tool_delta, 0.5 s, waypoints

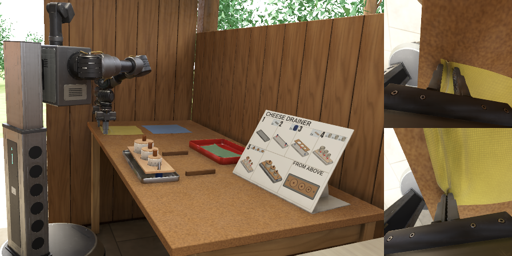R -476 445 1988, 0 100 0, 92 0 39, 2. L -550 445 2184, 0 100 0, 92 0 38, 22. Base. Camera 458, 1 19 98, 100 -6 0

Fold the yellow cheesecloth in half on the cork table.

R499501503500500501498 L500503503500500499494
